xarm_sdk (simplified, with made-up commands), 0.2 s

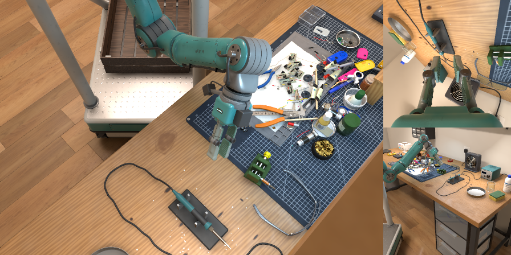R 828 300 133, 59 -24 -77, -36 78 -51, 24. Camera 1132 247 858, -45 -1 -89, -1 100 -1
arm.set_servo_cartesian([828.5, 300.3, 132.9, -146.3, 22.0, -141.1])
arm.set_gripper_position(215)

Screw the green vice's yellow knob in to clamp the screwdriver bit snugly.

arm.set_servo_cartesian([808.1, 339.9, 132.5, -139.0, 5.8, -118.6])
